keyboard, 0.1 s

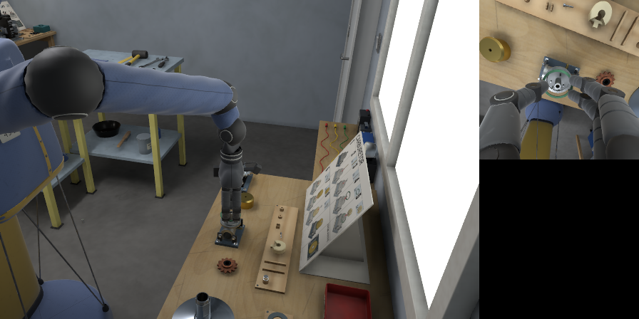R -9 706 933, 0 100 2, 4 2 -100, 36, tips 0 -31 177, 15 27 179, -15 28 178. Base. Camera 810, 1 50 87, 100 -2 0

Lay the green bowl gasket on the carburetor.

> d1 f4 x14
